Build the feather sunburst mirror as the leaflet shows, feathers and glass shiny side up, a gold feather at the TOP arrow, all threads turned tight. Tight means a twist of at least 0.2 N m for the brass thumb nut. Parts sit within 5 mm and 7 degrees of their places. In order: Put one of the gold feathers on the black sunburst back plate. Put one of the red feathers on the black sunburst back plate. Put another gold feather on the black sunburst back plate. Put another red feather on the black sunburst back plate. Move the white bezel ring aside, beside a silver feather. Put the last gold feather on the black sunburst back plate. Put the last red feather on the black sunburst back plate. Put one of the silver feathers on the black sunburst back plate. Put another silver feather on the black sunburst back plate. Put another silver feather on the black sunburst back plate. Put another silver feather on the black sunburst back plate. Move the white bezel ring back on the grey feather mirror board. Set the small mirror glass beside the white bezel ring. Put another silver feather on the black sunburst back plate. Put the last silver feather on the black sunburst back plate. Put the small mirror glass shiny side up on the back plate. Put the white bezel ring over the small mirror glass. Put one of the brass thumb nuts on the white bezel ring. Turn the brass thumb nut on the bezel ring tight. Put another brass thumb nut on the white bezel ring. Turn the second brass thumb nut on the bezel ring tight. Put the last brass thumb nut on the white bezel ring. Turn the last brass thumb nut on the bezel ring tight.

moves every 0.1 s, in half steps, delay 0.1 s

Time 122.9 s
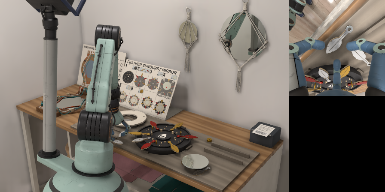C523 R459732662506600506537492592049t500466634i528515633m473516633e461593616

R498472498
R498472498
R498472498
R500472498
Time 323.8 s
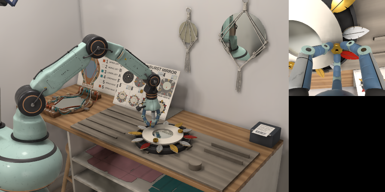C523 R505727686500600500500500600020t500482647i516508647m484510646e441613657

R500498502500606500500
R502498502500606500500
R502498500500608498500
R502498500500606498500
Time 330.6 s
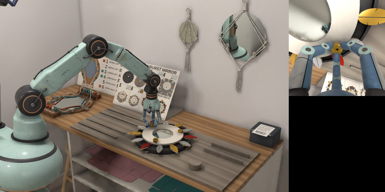C523 R505727686500600500436501577020t500482647i516509646m484508646e441614657

R500498500502610500500
R498498500500610500500
R498498500500606500500
R498498500500608500500
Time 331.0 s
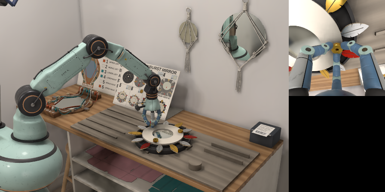C523 R505727686500600500514500599020t500482647i516509646m484508646e441613657

R500498500502608500500
R500498502502608500500
R498498502500608500500
R500498502500608500500
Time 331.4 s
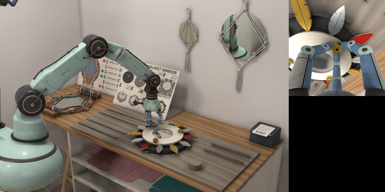C523 R505727686500600500582500557020t500482647i516509646m484508646e441614657

R500498502500608498500
R500498502500606498500
R500498502502606500500
R500498502502608500500
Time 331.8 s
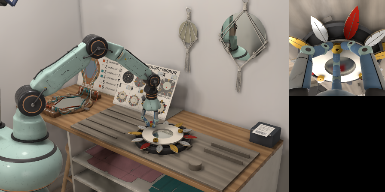C523 R505728686500600500598500480020t500482646i516509646m484508646e441613657

R500498502500610498500
R500498502500610498500
R502498500500606500500
R502498500502608500500
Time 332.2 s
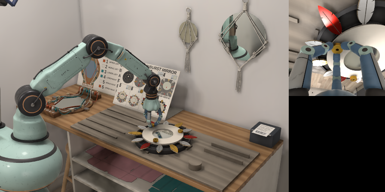C523 R505728686500600500551500414020t500482646i516509646m484508646e441614657

R502498500502608498500
R502498500500606498500
R500498500500608500500
R500498500500608500500
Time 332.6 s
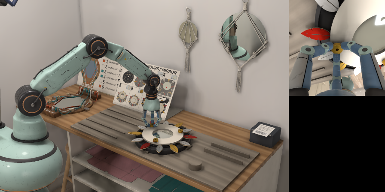C523 R505728686500600500472500404020t500482646i516509646m484508646e441613657

R500498500500606500500
R500498500500600500500
R500498498500562500500
hold
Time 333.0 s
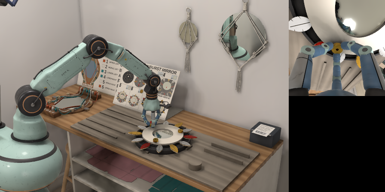C523 R505728686500600500418500443020t500482646i516509646m484508646e441614657

Rt500508496i490494495m510496495
R500498500500500500500t500509496i489493495m512495495
Ri488493494m512495494
Rt500507497i491495496m509496496
R500498498500494500500t500502499i497498499m503498499
R502500498500482500500t500499500i501500500m499500500
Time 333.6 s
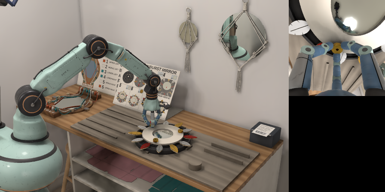C523 R505728686500600500418500442021t500482646i517509646m484509647e441614657

R502500498500446500500t500497500i503502500m497502500
R500500498500410500500t500496500i504502500
R500500498500394500500
R500500500500390500500i501500500m499501500
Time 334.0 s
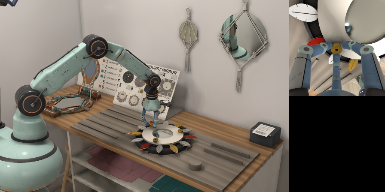C523 R505728686500600500464500407028t500478647i520512647m481510647e441614657

R500500502500392500500m499501500
R500500502500390500500m499501500
R500500500500390500500
R500500498500390500500i500501500
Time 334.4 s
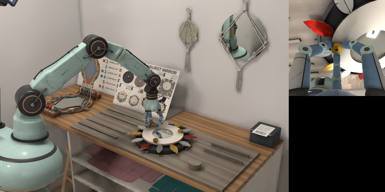C523 R505728686500600500545500411030t500477647i520511647m480511647e441614657

R500500500500392500500t500499500
R500500500498390500500
R500500500498390500500
R500500500500390500500
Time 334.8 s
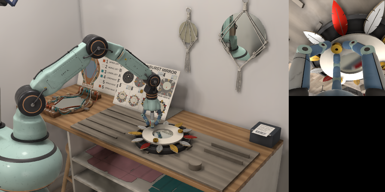C523 R505728686501600500596499474031t500476647i520512647m480511647e441613657

R500500500500392502500
R500500500500392502500
R500500500500390500500
R500500500500390500500
